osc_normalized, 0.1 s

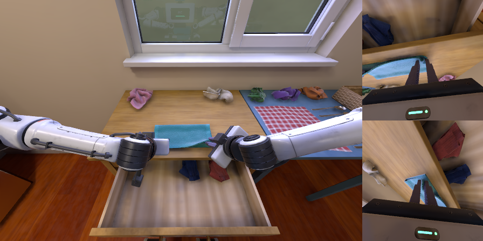R 463 -123 850, 64 17 -75, -65 64 -41, 12. L 461 103 849, 64 1 -77, 0 100 1, 20. Base. Head 0 45. Camera 151 0 1290, 71 0 -71, 0 -100 0

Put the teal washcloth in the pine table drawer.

[0.000, 0.000, 0.000, 0.000, 0.000, 0.000, 0.75, 0.000, 0.000, 0.000, 0.000, 0.000, 0.000, 0.69, 0.000, 0.000, 0.000, 0.000, 0.000]
